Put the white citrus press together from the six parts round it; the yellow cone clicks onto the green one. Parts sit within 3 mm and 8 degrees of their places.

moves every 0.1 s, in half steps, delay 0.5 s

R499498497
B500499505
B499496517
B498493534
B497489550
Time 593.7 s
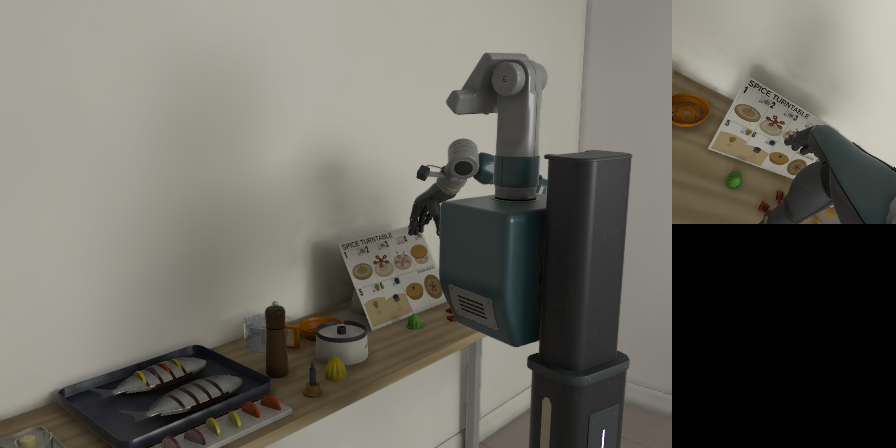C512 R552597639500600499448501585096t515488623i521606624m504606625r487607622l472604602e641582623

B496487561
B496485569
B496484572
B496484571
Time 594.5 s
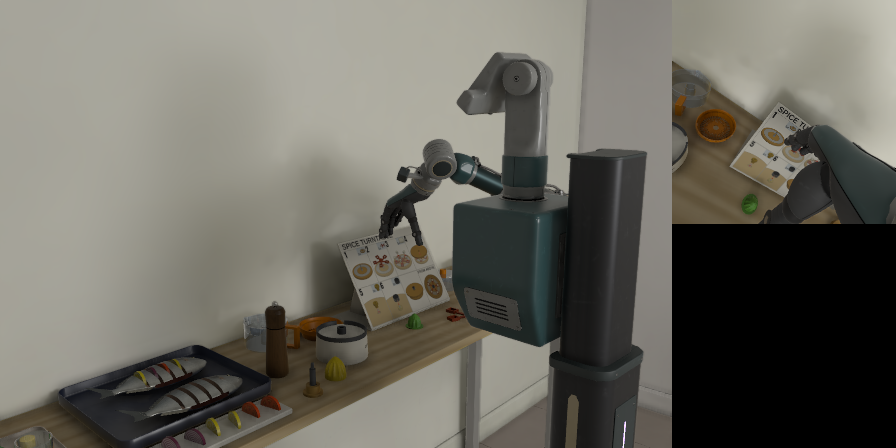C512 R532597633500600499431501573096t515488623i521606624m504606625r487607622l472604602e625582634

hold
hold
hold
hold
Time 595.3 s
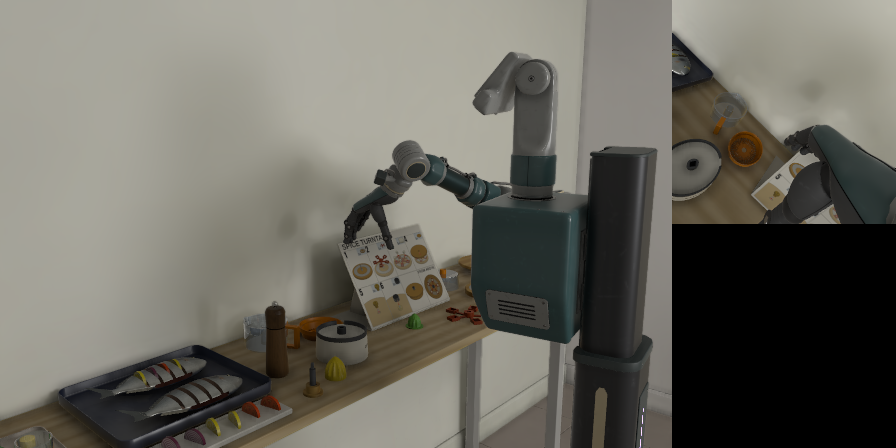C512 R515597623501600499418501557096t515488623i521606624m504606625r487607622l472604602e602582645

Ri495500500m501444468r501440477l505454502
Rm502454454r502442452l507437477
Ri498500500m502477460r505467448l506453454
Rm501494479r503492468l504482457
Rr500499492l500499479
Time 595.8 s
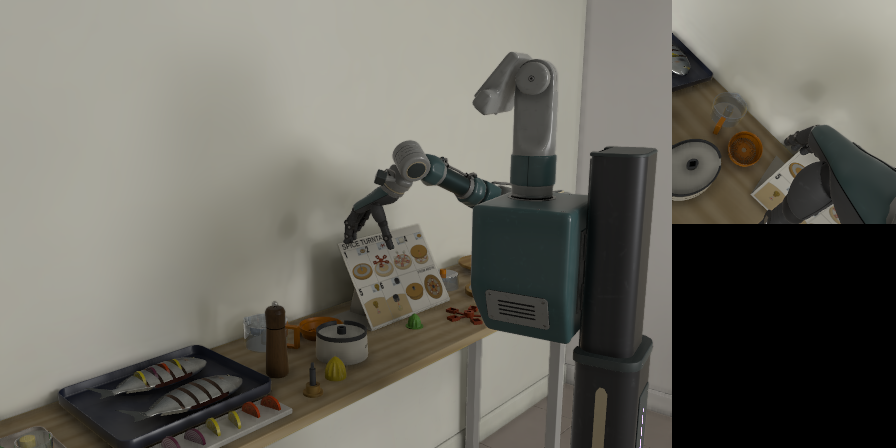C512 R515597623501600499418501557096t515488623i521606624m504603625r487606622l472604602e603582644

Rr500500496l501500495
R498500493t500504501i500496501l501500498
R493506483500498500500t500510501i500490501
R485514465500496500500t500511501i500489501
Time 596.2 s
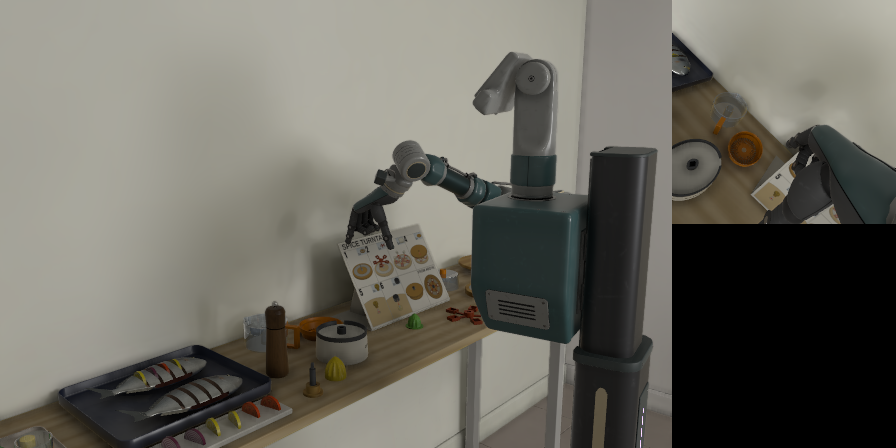C512 R515597623501600499418501557071t515488623i516604624m506545582r490540578l478539583e603582644

R475528440502492501500t500513500i500487500
R465538420502488501500t500512500i500487500
R461544408502484501500t500513500i500487500
R458546402499482502500t500514500i500487500
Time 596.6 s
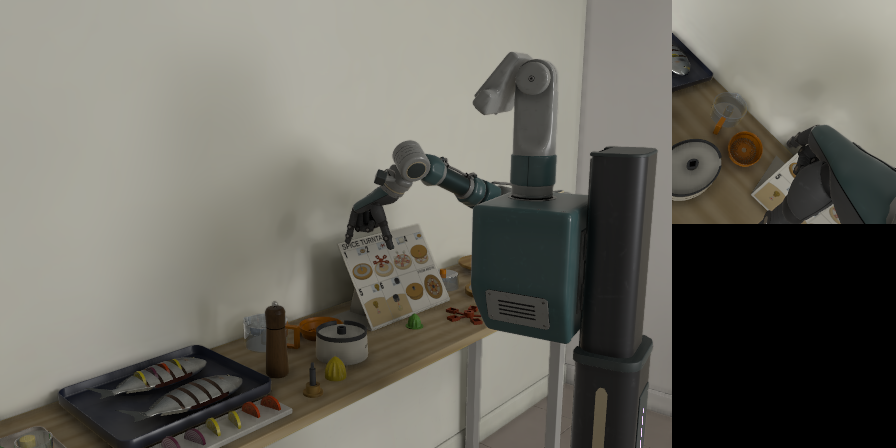C512 R514597623500600499418501557068t515490624i516603625m506544575r490540566l479538561e602582644

R458546402501478503500t500512500i500488500
R458546402501478503500t500510500i500488500e430528475
R456546402501476503500t500509500i500490500e430526471
R457546400499476502500t500509500i500496500e433530468
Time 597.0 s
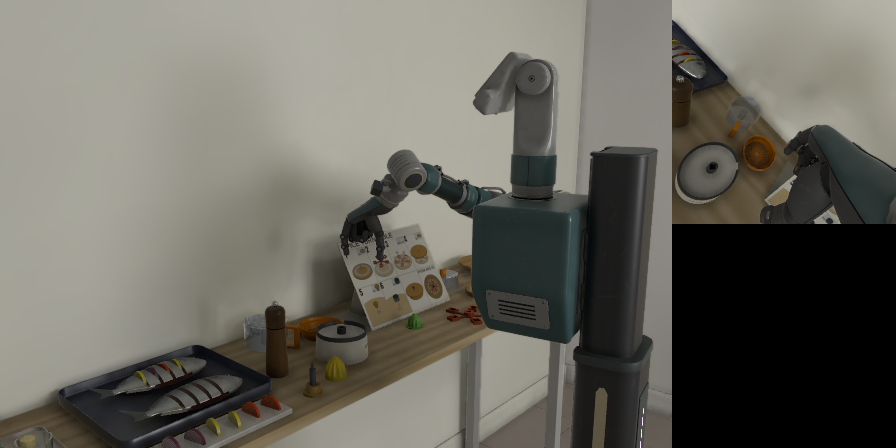C512 R510602613500600500415500553046t515504624i516588625m506544575r490540566l479539560e594585644

R458548402499476502500t500499500e436530465
R458548402501478503500t501512497i501485496m500500498r500500499l500501498
R458548402501478503500t500503500i499498500m500500499r500500501l500501500
R459548405499480502500t501513497i501490497m500500499r500500499l500500499
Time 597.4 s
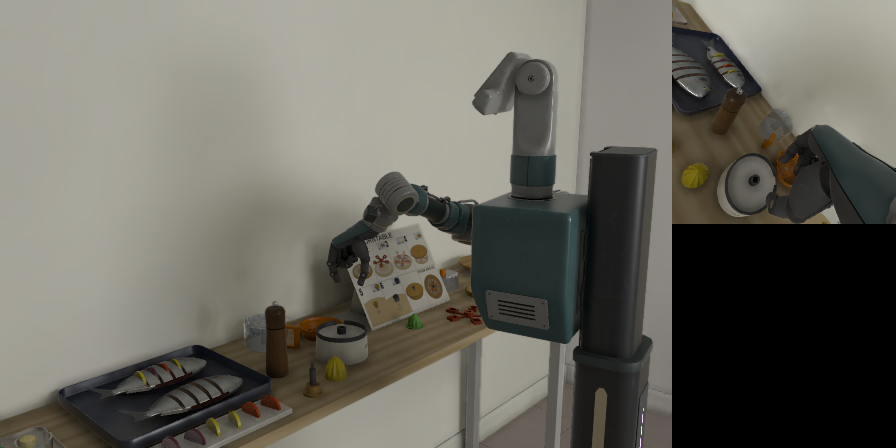C512 R501612593499600501408499540024t515519624i516572625m506544575r490540566l479539560e579591639

R462550415499482502500t499496501i499506502m500500501r500500501l500500501
R468546429499486504500t499497501
R481538453
R492526476
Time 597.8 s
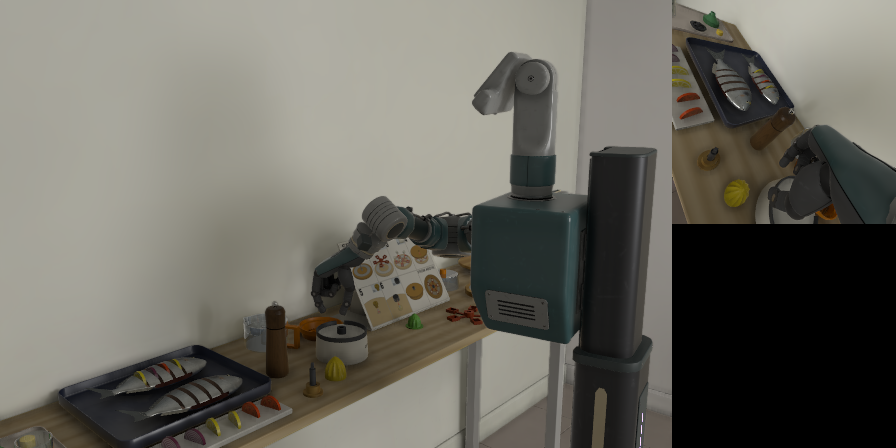C512 R492622573498600501403498524014t515525624i516565625m506543574r490540566l479539560e564597632

R497512490500498500500
hold
hold
R502512501502502501500t500502500i500499500
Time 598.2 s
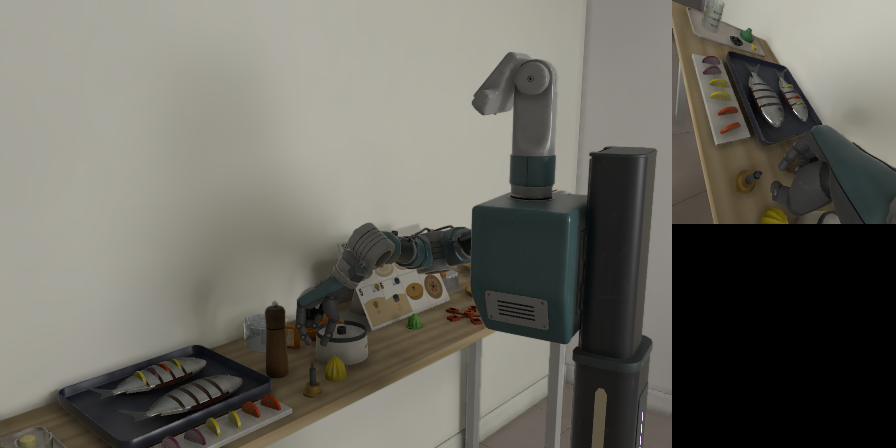C512 R484633554496600500401496510010t515529624i515564625m506543574r490540566l479539560e553605621

R504522501t501506499i501495499m500500499r500500499l500500499
R504528501t500501500i500499500m500501500r499500500l500499500e508508501
R500524500t500502500i500498500m500500501e508504503
R501516498t500503500i500497500m500500501
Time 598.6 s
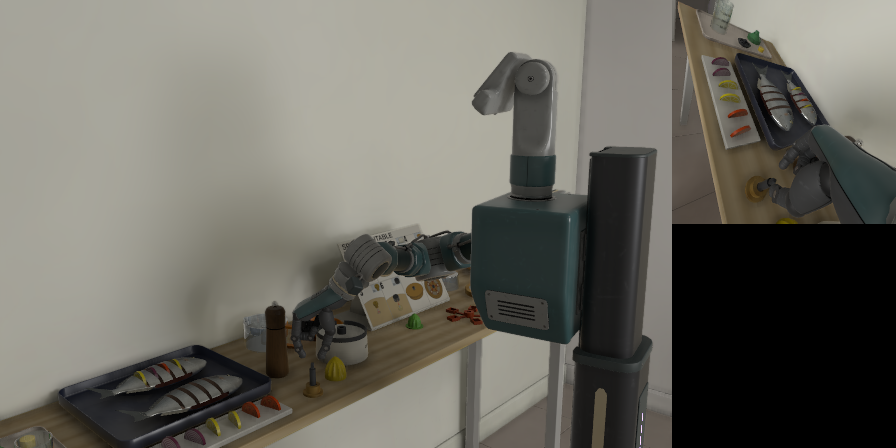C512 R483635552496600500401496509011t515528624i515565625m506544574r490540566l479539560e552606620

R501508496t500504500i500495500
Rt500504500i500495500
Rt500504500i501496500r501500500
Rt500504500i501495500
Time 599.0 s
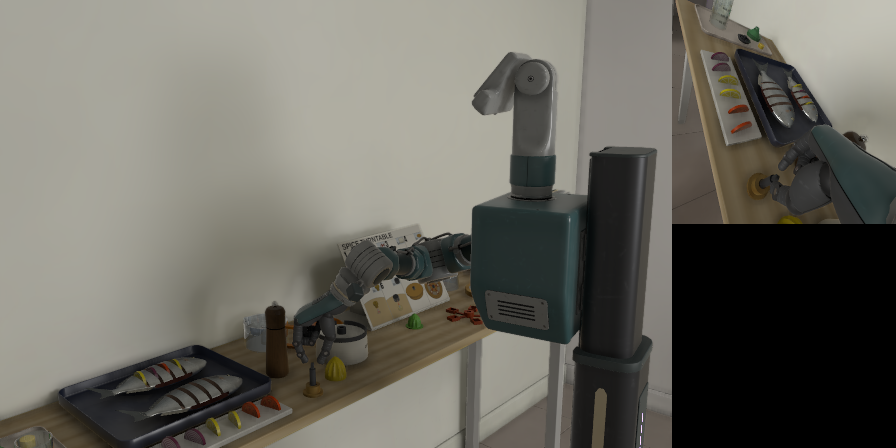C512 R483639553496600501401496510006t515532624i516562625m506544574r490540566l479539559e554608620

Rt500504500i501495500
Rt499500500i500499500
Rt501506498i501494497m500500498r500500499l500501499
Rt501513495i502488494m500500497r500500497l501500497
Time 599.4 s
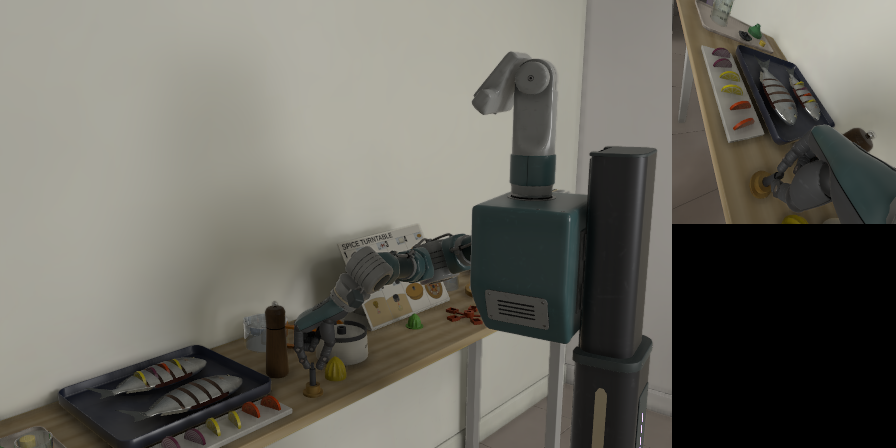C512 R483641553496600500401496510001t515535624i516558625m506544575r490540566l478539560e554608620

Rt502517493i503484493m500500497l501501497
Rt502516494m500500497r500500497
Ri502485494m500500497r500500497l501501497
Rm500500497
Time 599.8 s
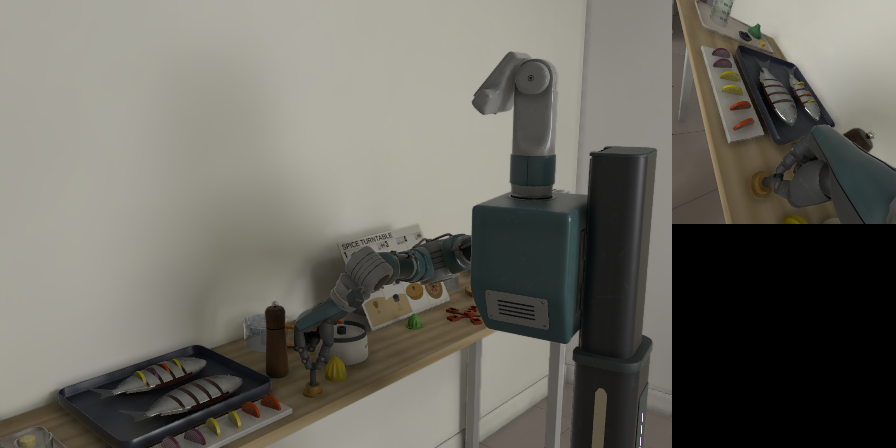C512 R483641553496600500401496510000t515536625i516555626m506544575r491540566l478538560e554608620

Rm500500497r499500497l500500498
Rt503514495m500500497r499500497l500500498
hold
Rm500500497r500501497l500501498
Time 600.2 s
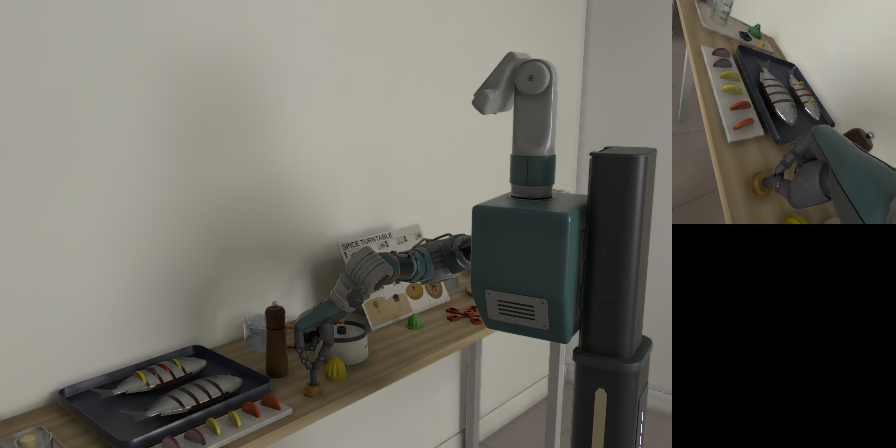C512 R483641553496600500401496510000t515539623i519555625m506544571r491540563l479539557e554608620

hold
R499492496
R499480496t504515495m500501498r500501499l500501499
R502462505
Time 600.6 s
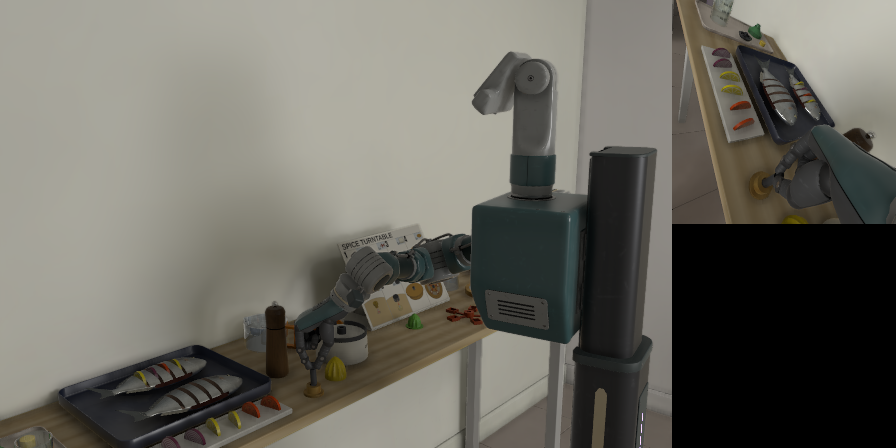C512 R483641553496600500401496510000t515539624i518555625m506544567r490540560l479540554e554608620

R508446520
R517440542502496501500t504515494r500502499
R525446568500492500500
R531454587500490500500
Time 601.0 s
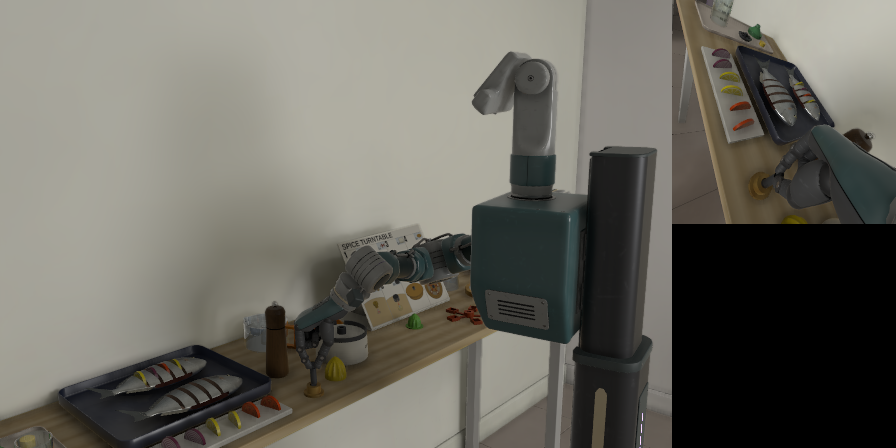C512 R483640553496600500401496510000t515539624i518554625m506544564r490541557l479541552e554608620

R534464597500490500500e591466562
R533470599500490500500e597466556
R533474599500490500500e602468549
R534480595500490500500
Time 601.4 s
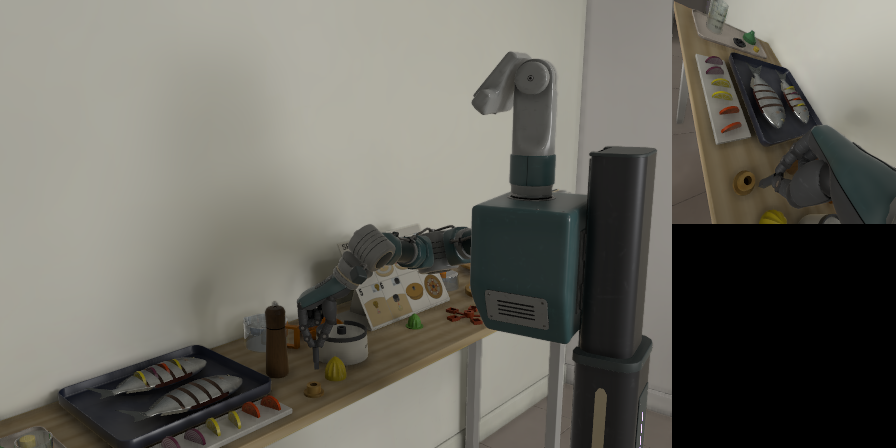C512 R485630559496600501400495508000t516539624i518555625m506545563r490542556l478542551e555603623

R532486590501492498500
R524494570
R514506543500498500500
R508510520
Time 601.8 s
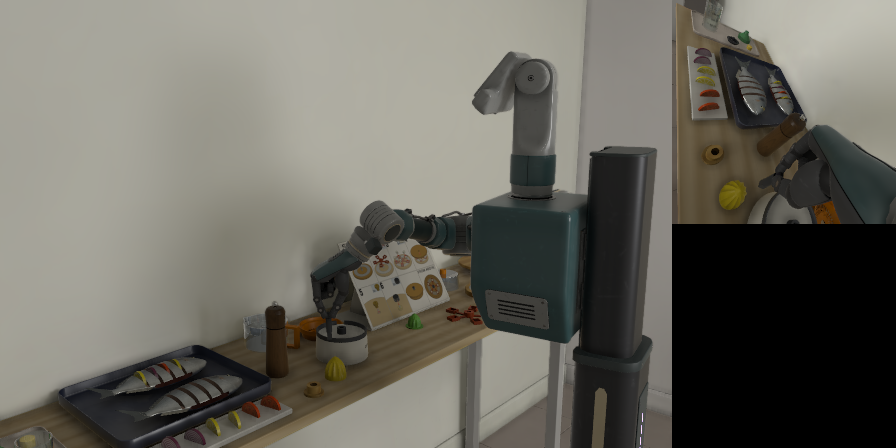C512 R492622579495600500400495501000t516539624i518555625m506545563r490543556l478542551e573596636

hold
R501500498
hold
hold
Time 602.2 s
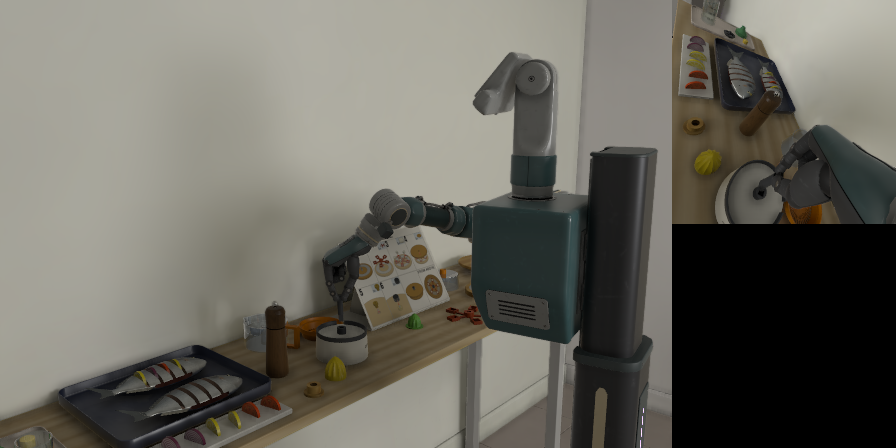C512 R498621597496600500400496496000t516539624i518555625m506545563r490543556l478542551e593592642

hold
R501502498502504501500
R501506498501508503500
R501510498502514505500
R501512498502516507500
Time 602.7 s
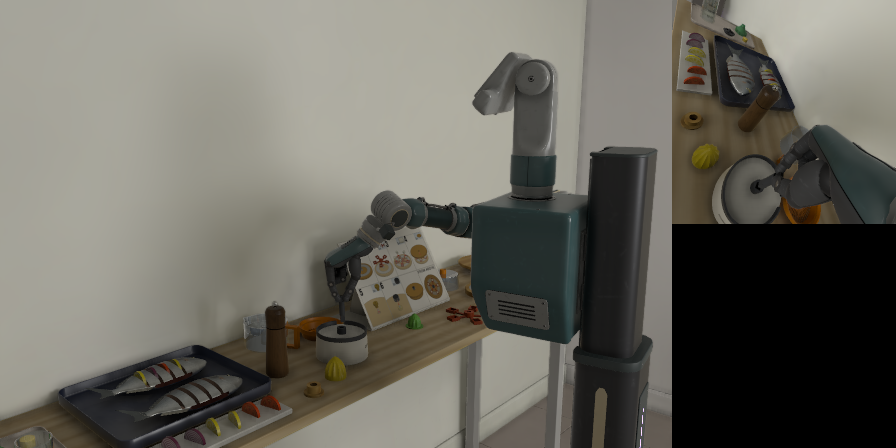C512 R498622598496600500400496496000t516539624i518555625m506545563r490543556l478542551e594592642

R501512498502512505500
R501514498501506503500
R501514498
R501512498
R501506498
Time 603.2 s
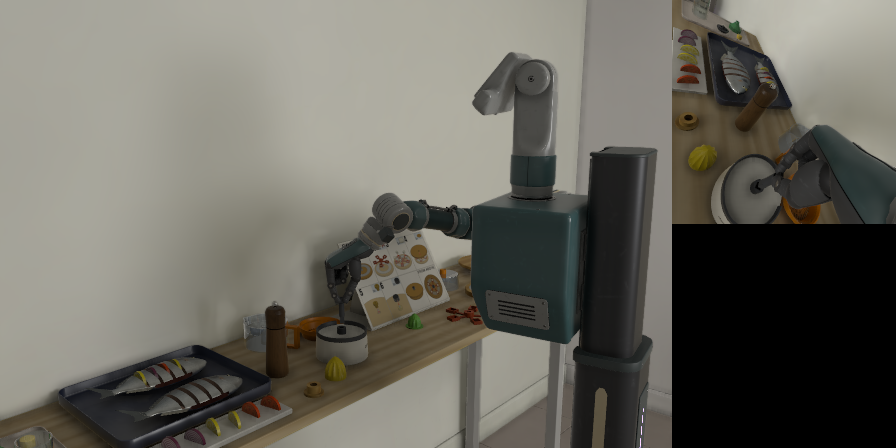C512 R498623598494600501400494502000t516539624i518555625m506545563r490543556l478542551e594593642

hold
hold
R501510498
R501518498
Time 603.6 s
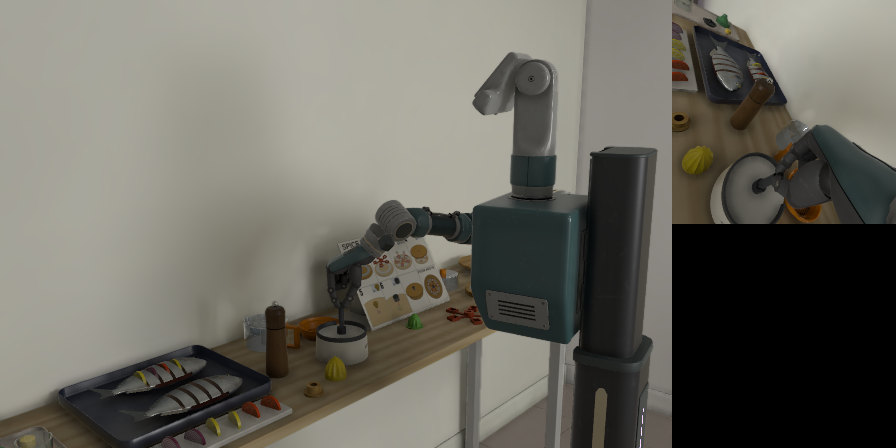C512 R498626599491600502401491507000t516539624i518555625m506545563r490543556l478542551e595595641

R501524496
R501524496
R501514498
R501508498t504514495
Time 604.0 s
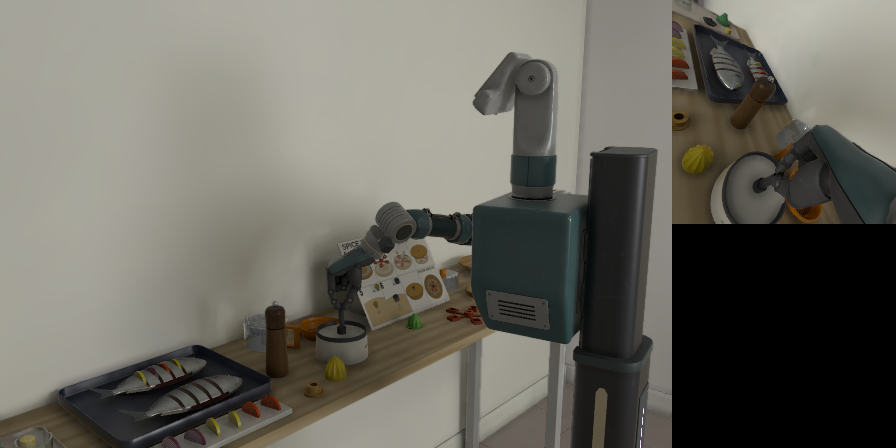C512 R498626599491600502401491507000t516539624i518555625m506545563r490543556l478542551e595596641

R501504498
R501500498
hold
hold
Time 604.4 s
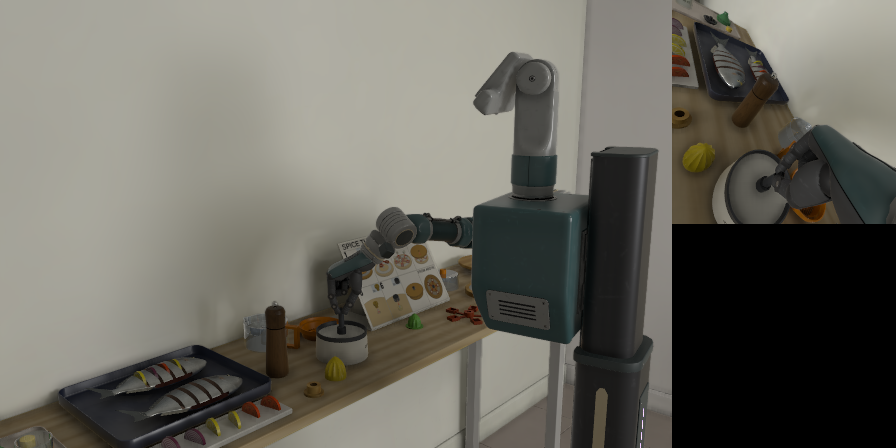C512 R498629598491600502401491507000t516539623i518555625m506545563r490543556l478542551e596597641

R501500496i501487495
Rt503505499i499499499m500499503r499500501
Rt501477504i498530501m499504525r500497514l502497505
Rt502447497i501561491m498533548r498512545l502497527
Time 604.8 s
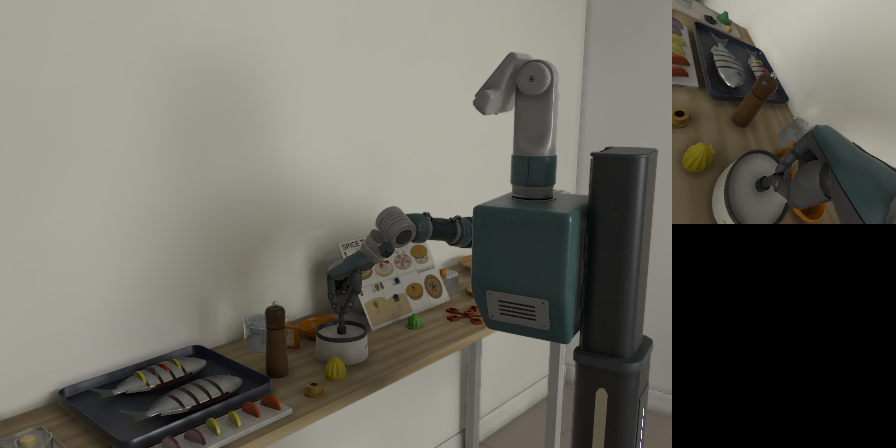C512 R498629599491600502401491507000t517539624i518555625m506545563r490543556l478542551e596597641

Rt500434488i502566484m497570544r495557556l498525551
Rt497450483i503545481m498581518r494586535l491571539
Rt495471483i504519488m500557497r499577503l488583508
Rt498487490i503507495r502540488
Ri502503498l499520486
R501498498t501502502i501498502m500497502r501497503l503497503
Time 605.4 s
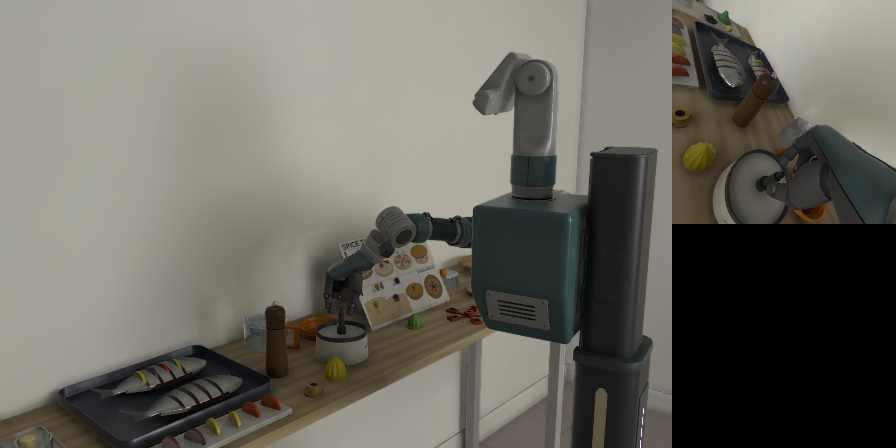C512 R498629599492600502401492507033t518518627i516584626m505549590r490539573l480537559e596597641

R501488498t500511508i500491507m500491507r500489509l503495504
R496474499500504500500t500512509i500488510m500488510r500488510
R479460505501512498500t500507506i500499500m500501500r500496503l500503497
R459454513499522497500t500502502i500499500m500500499r500498501l500503498
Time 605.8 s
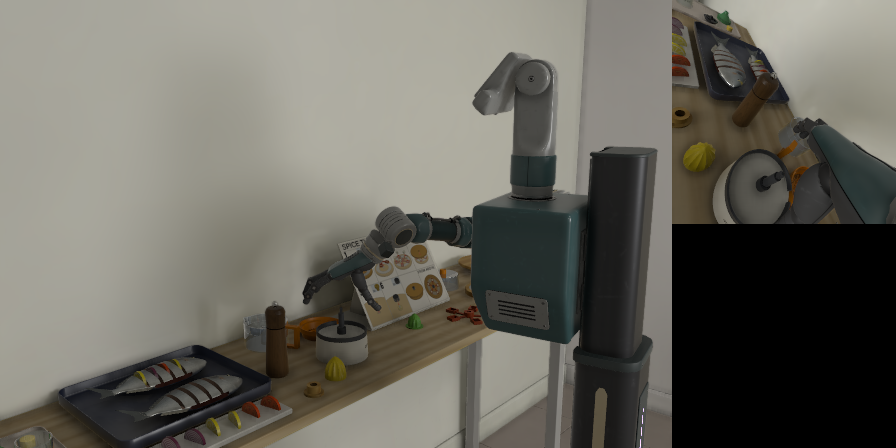C512 R498629599492600502401491507096t515465608i521629608m504630609r487629606l468619591e596597641

R447466519499530497500t500497498i500496503m500495503r500498501l500501499e438482495
R444486520499534497500t500499499i500497503m500495504e436492488
R441502522499536496500t500502500i500496503m500496503e434502483
R439510523499538497500t500504502i500497501m500498501e433506478
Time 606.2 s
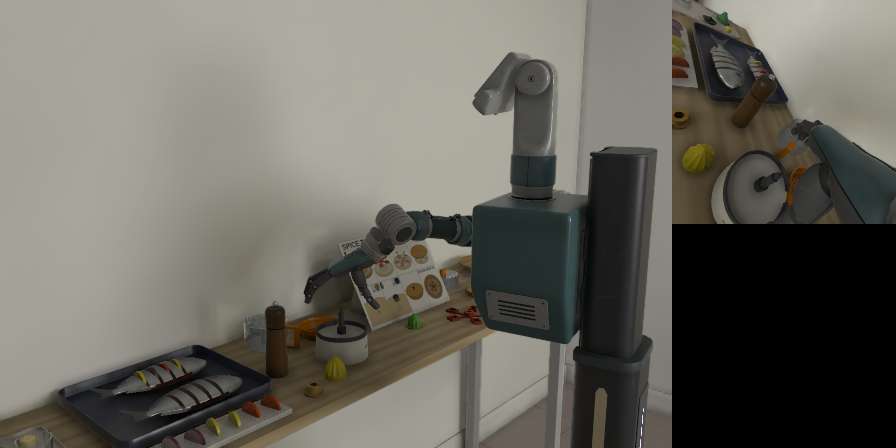C512 R498627599492600502401491508096t515473614i521622614m504622615r487621613l472613596e595596641

R434514525499538497500i500497502
R429518526501538498500t500507503i500495503m500497501
R429520526499536497500t500500501i500500501m500499501
R431520527499536497500t500504502i500499500m500499501
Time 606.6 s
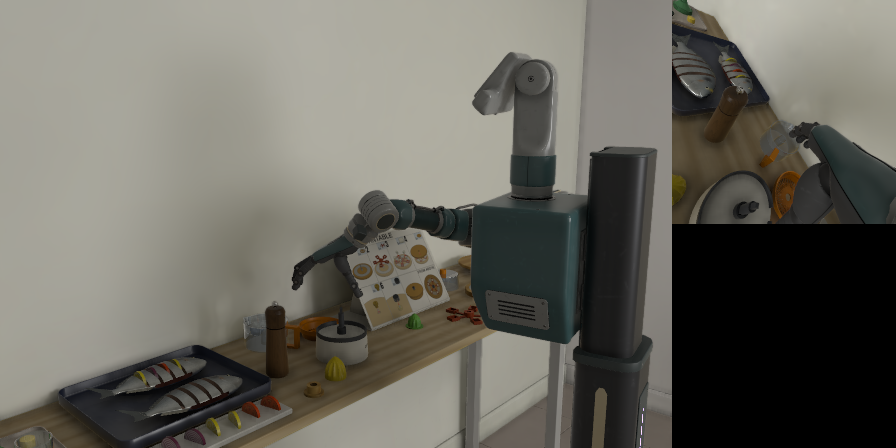C512 R488620603494600502404494527096t515473615i521619616m504619618r487618615l472614595e583593640

R436522526498538499500t500497499i500502499m500501500
R437526522498536499500t500498499
R441534522500530500500
R446540521500522500500
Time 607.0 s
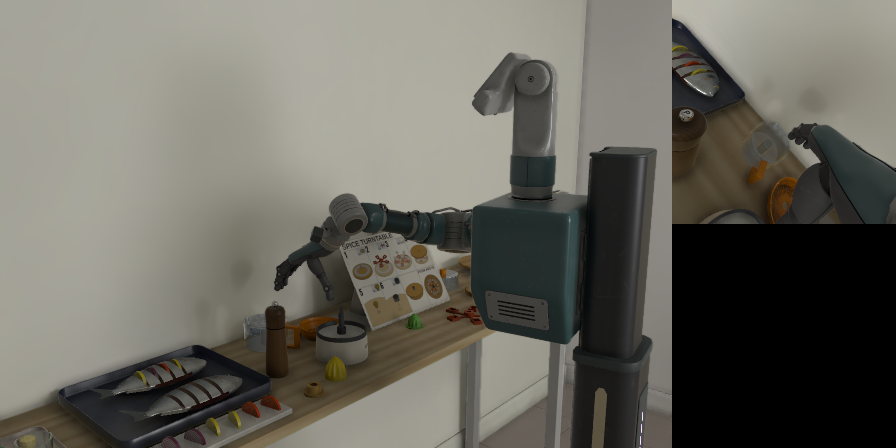C512 R475623608498600502415497552096t515478617i521615618m504617619r488617615l472614595e568594635

R464538513500514500500e468504472
R483530505500508500500e484500486
R496514501e496502494
hold
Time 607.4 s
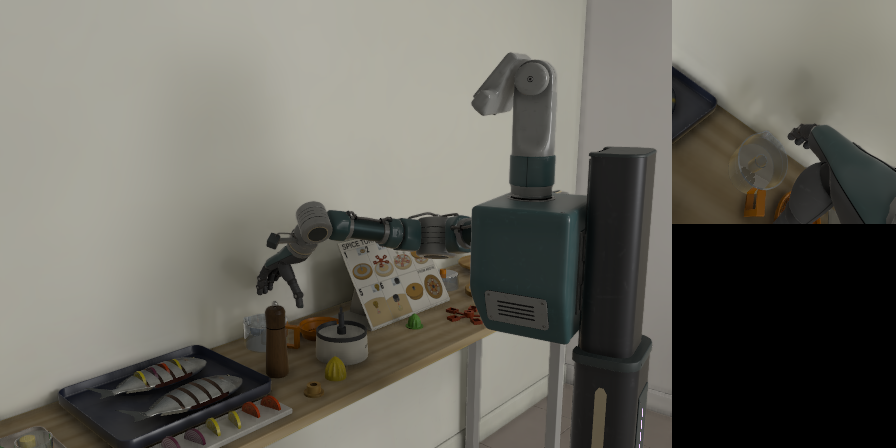C512 R461628614500600500431500573096t515479618i521616618m504617619r488617615l472614595e555595627

hold
hold
R501506498t500502501i500498501m500499500r500498502l500498502
R501516498500502500500t500508503i500495502m500498501
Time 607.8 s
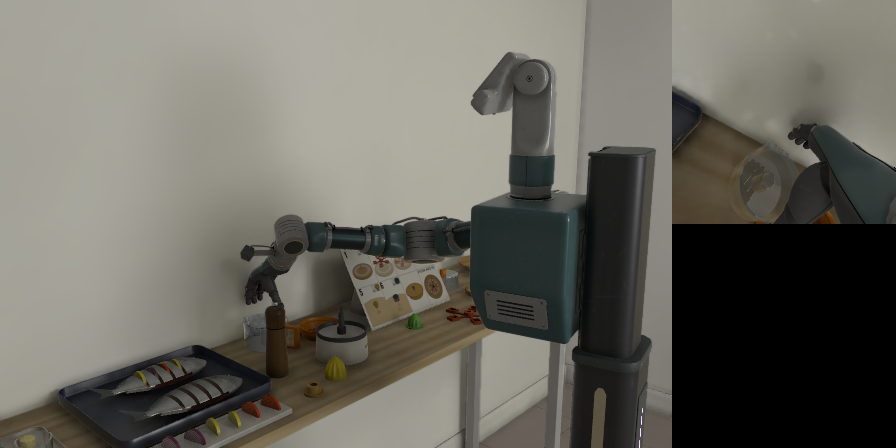C512 R453636617501600500440501580096t515478617i521616618m504617619r488617615l472614595e548596621

R499528497t500503501i500498501m500499500
R499534496t500508503i500496502m500498501
R501530496502500501500t500513504i500494502m500496501
R501520498t500497499i500500501m500499501r500497502l500499501
R501510498t500496500i500499502m500497503r500494503l500494505
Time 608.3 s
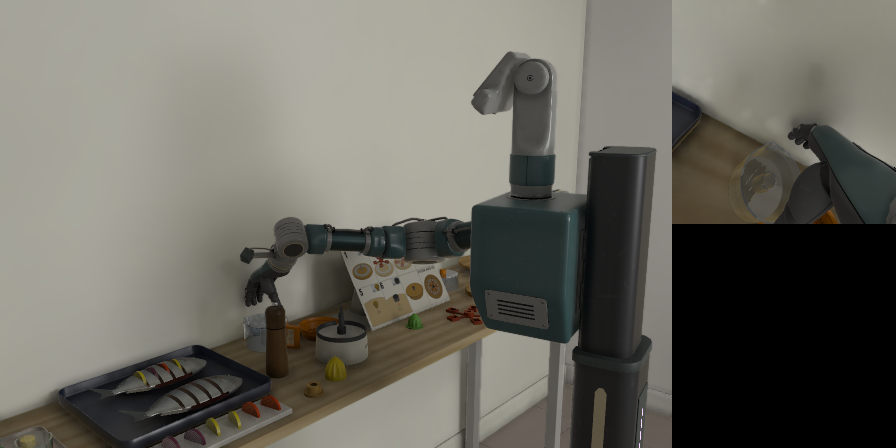C512 R452637617501600500441500580096t515478618i521616618m504617619r488617616l472614595e548597621

R501506498t500491497i500505498r500494503l500490507
R501502498m500496503r500494503l500492505
Rm500495503r500495502
Rm500495502r500495501
